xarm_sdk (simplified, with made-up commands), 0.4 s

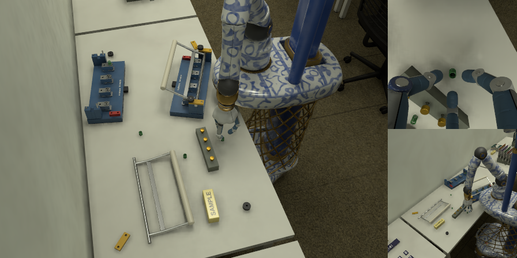R 251 245 53, 0 0 -100, -35 94 0, 33, tips 0 -25 147, 21 13 147, -21 12 146. Base. Camera 575 1054 1158, -15 -60 -78, -97 25 0
arm.set_servo_cartesian([251.4, 245.5, 52.5, -179.9, 0.1, -159.6])
arm.set_gripper_position(200)
arm.move_thumb(0.0, -24.7, 146.5)
arm.move_index(21.2, 12.6, 147.0)
arm.move_middle(-21.4, 12.3, 146.5)
base.move(0.0, 0.0, 0.0)

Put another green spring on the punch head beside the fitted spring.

arm.set_servo_cartesian([253.6, 248.7, 23.1, -179.9, 0.0, -159.6])
arm.set_gripper_position(201)
arm.move_thumb(0.0, -24.3, 146.5)
arm.move_index(20.7, 12.3, 146.9)
arm.move_middle(-21.1, 12.1, 146.4)
base.move(0.0, 0.1, 0.0)
